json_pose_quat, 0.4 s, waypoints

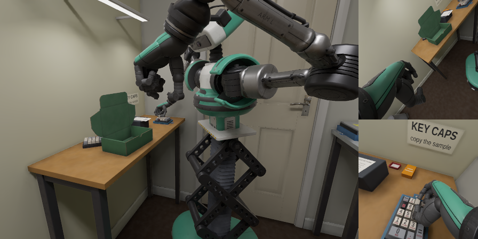R 249 -578 37, 26 36 -90, 82 -57 1, 5, tips 17 31 106, 18 59 108, 6 43 74, -10 40 66, -22 39 60. L 329 438 326, 1 0 -100, -65 76 -1, 16, tips 17 -25 107, 17 -69 108, 7 -43 74, -10 -40 66, -21 -39 60. Base. Camera 372 829 392, -19 -95 -26, -98 20 0
{"right": {"position": [0.249, -0.578, 0.037], "rotation": [0.100, -0.862, -0.455, -0.201], "gripper": 0.005, "thumb": [0.017, 0.031, 0.106], "index": [0.018, 0.059, 0.108], "middle": [0.006, 0.043, 0.074], "ring": [-0.010, 0.040, 0.066], "little": [-0.022, 0.039, 0.060]}, "left": {"position": [0.329, 0.438, 0.326], "rotation": [0.005, -0.345, 0.938, -0.001], "gripper": 0.016, "thumb": [0.017, -0.025, 0.107], "index": [0.017, -0.069, 0.108], "middle": [0.007, -0.043, 0.074], "ring": [-0.010, -0.040, 0.066], "little": [-0.021, -0.039, 0.060]}, "base": [0.000, 0.000, 0.000]}

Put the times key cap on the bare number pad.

{"right": {"position": [0.249, -0.578, 0.036], "gripper": 0.000, "thumb": [0.018, 0.036, 0.104], "index": [0.019, 0.054, 0.106], "middle": [0.006, 0.043, 0.071], "ring": [-0.010, 0.040, 0.063], "little": [-0.021, 0.039, 0.057]}, "left": {"index": [0.016, -0.070, 0.107], "little": [-0.022, -0.040, 0.059]}}
